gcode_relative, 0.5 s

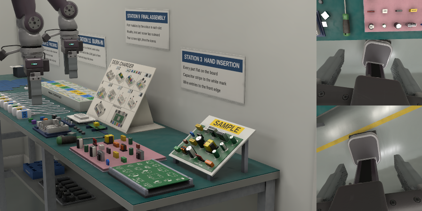R 326 -115 258, 0 0 -100, 0 -100 0, 94. L 484 186 283, 0 0 -100, 0 -100 0, 94. Base. Camera 186 -1703 555, 31 93 -21, 95 -32 -1

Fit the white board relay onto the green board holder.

T1 G91 G1 X5.3 Y1.8 Z-1.3 A-0.1 B0.2 C0.0 S94.0
T2 G91 G1 X5.4 Y2.2 Z-2.7 A-0.1 B0.2 C0.0 S94.0
M100 (base) 109.3 55.1 7.4
